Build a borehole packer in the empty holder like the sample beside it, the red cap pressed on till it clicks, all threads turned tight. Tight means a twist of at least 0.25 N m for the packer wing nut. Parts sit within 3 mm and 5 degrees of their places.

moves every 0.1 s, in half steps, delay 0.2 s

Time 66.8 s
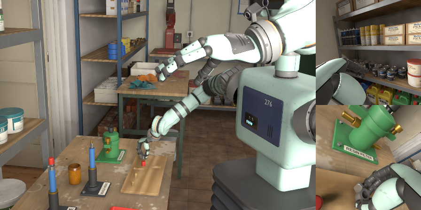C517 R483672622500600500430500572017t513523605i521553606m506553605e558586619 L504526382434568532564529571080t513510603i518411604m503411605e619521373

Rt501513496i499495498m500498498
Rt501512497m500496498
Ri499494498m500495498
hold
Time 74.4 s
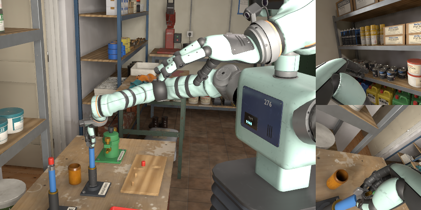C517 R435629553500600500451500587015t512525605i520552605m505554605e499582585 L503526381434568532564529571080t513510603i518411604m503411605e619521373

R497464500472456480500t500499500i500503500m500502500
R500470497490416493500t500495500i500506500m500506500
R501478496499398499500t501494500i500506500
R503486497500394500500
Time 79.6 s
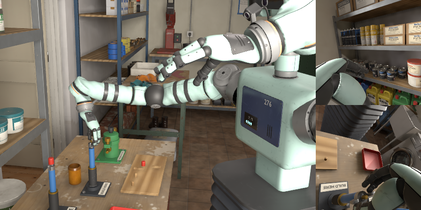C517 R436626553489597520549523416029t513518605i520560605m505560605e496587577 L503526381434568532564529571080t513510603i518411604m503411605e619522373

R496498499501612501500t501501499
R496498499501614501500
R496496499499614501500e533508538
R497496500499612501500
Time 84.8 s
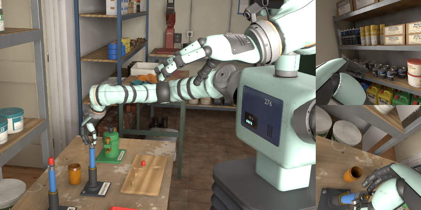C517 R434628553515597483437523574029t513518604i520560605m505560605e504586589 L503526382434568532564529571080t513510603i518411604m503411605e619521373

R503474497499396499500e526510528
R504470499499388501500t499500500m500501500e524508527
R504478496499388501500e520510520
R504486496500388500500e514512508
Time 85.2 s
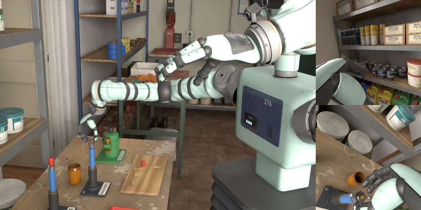C517 R435624553521597491410523538028t514519604i520560605m505559605e505586592 L504526382434568532564529571080t513510603i518411604m503411605e619521373

R506494497500388500500e506514500
R506496497500388500500
R506498500500388500500
R507496501500388500500
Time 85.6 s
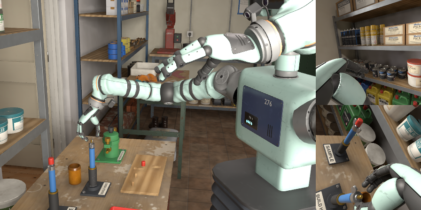C517 R435622553521597510413523457029t513519604i520560605m505560605e509588594 L503526382434568532564529571080t513510603i518411604m503411605e619521373

R507498501500388500500e472502463
R507496501500390500500
R507496501500388500500
R506498503501388501500
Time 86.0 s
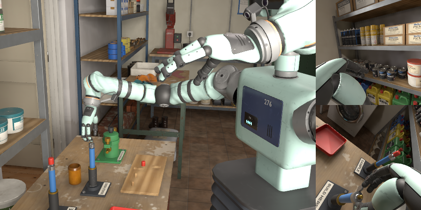C517 R436622553506597521475522406029t513519604i520560605m505560605e504589589 L503526382434568532564529571080t513510603i518411604m503411605e619521373

R504496504501390501500
R504498504500396500500
R503514506501436499500
R503530503503486500500
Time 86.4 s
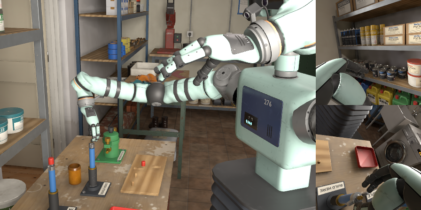C517 R436622554488598518553522418029t513519604i520560605m505560605e497585580 L503526382434568532564529571080t513510603i518411604m503411605e619521373

R503526500501544501500
R503514497501590501500
R500506497501610501500
R499500499500614500500
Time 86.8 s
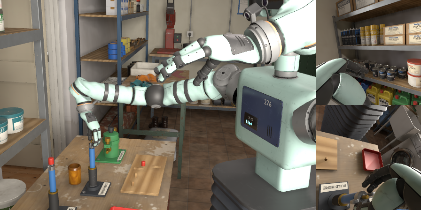C517 R436627553489597520549522416029t512518604i520560605m505560605e496587577 L503526381434568532564529571080t513510603i518411604m503411605e619522373

R499498499499614501500
R496498499499614501500t502501500
R496496499499614501500
R496496501499612501500m500499500
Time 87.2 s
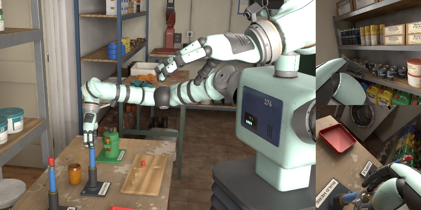C517 R436628553508597522469523408030t512518604i520560605m505561605e504591587 L503526382434568532564529571080t513510603i518411604m503411605e619522373

R497496503499612501500
R499498501500612500500t502501500
R500498503500612500500m500498499e496492499
R499496504500612503500
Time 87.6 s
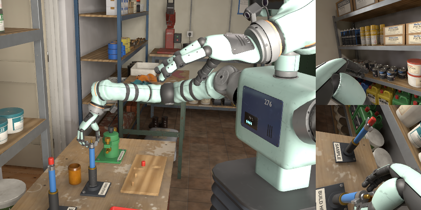C517 R435628553522597509410523463030t512518604i520560605m506561606e509589595 L503526382434568532564529571080t513510603i518411604m503411605e619521373

R499496504500612503500
R500496506500612500500
R500496506500612500500
R501496504500604500500m499498500
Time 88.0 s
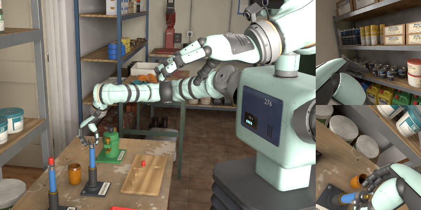C517 R435628553521597490413523543029t513518604i520560605m506560605e507586593 L503526382434568532564529571080t513510603i518411604m503411605e619521373

R503496503501564501500t500501500
R501496501501524501500
hold
hold
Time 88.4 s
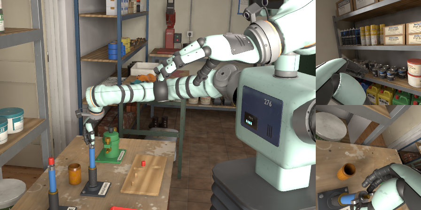C517 R434628553511598481452522585029t513518605i520560605m505560605e501584587 L503526381434568532564529571080t513510603i518411604m503411605e619521373

R503488497500452500500m500499500
R501480496499406499500
R503474497499392499500m500501500
R504472496499388501500
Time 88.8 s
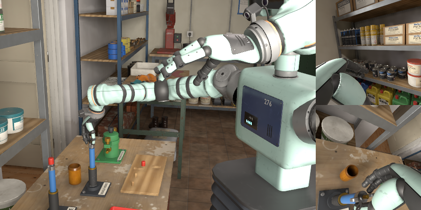C517 R434626553516597484434523571028t513519605i520560605m505559605e502584588 L503526382434568532564529571080t513510603i518411604m503411605e619521373

R504478496499388501500e523514520
R506486497500388500500t500499500
R504494499500390500500
R504496499500390500500
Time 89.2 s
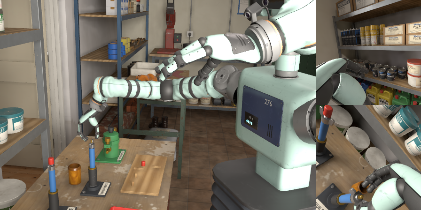C517 R435622552523597501403523498028t513519604i520560605m505560605e508585594 L504526382434568532564529571080t513510603i518411604m503411605e619521373

R506498500500390500500
R508498500500388500500e480512472
R508496500500388500500
R507496501500390500500
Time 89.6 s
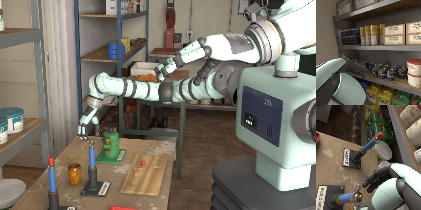C517 R436622553515597517437523426029t513518604i520560605m505560605e508587593 L503526382434568532564529571080t513510603i518411604m503411605e619521373

R506496503500390500500
R506496506500388500500
R504496504500388500500
R504500504501398501500
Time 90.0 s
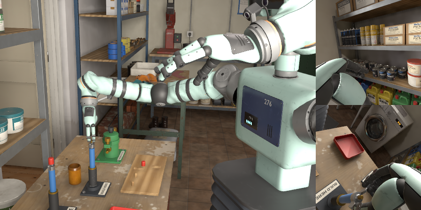C517 R436622553497598522514522404029t513518604i520560605m505560605e501587585 L503526382434568532564529571080t513510603i518411604m503411605e619521373

R503514503501438501500
R504528501503486500500
R503526500503544500500e514532506
R501516499501590501500
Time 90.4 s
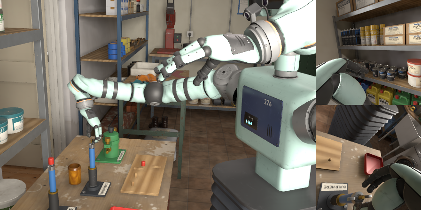C517 R436624554485598516566522428029t513518604i520560605m505560605e495584577 L503526381434568532564529571080t513510603i518411604m503411605e619521373

R500506497500608500500
R499500499500612500500t500501500
R499498499499612501500
R496496499499612501500e537514540
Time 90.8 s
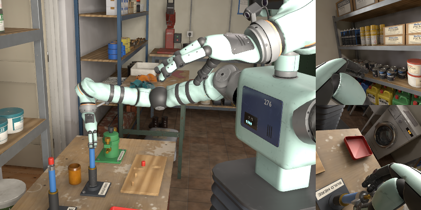C517 R436628553499597523509523403030t512518604i520560605m505561605e500590582 L503526382434568532564529571080t513510603i518411604m503411605e619522373

R496496499500612500500m500499500
R497498500501610501500t501501500
R497498503500610503500e517494523
R497498503499612501500t502502500
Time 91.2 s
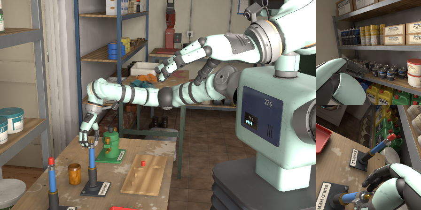C517 R436628553517597517433524430030t512518605i520560605m505561605e507592591 L503526382434568532564529571080t513510603i518411604m503411605e619521373

R499496504499612501500m500498500
R499496504499610501500e487494490
R499498504500610500500m500498499
R500498503500612500500
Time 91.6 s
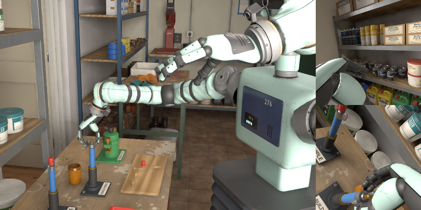C517 R435628553523597499403523504029t513518605i520560605m506561606e509590594 L503526382434568532564529571080t513510603i518411604m503411605e619521373

R501496504500612500500
R503494506501596501500
R501488501501518501500
R503480497500434500500
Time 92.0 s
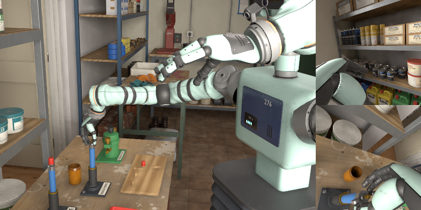C517 R434628553515597483437523574029t513518605i520560605m506560605e504588589 L503526382434568532564529571080t513510603i518411604m503411605e619521373

R504472496499396499500e527510527
R503472497499388501500t499499500m500501501
R503480497499388501500
R506488497500388500500
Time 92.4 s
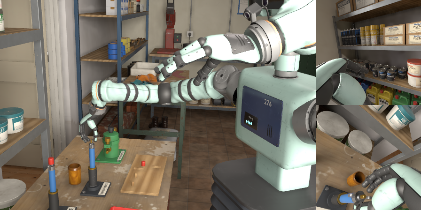C517 R435624553521597491410523538028t514519605i520560605m505559605e505588591 L504526382434568532564529571080t513510603i518411604m503411605e619521373

R506494497500388500500e506514500
R506496497500390500500
R507496499500388500500
R507496501500388500500e477506472
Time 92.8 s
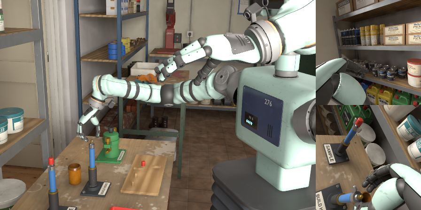C517 R435622553520597510412523457029t513519605i520560605m506560606e509590594 L503526382434568532564529571080t513510603i518411604m503411605e619521373

R507496501500388500500
R507498501500388500500
R506496503500388500500
R506496503500390500500
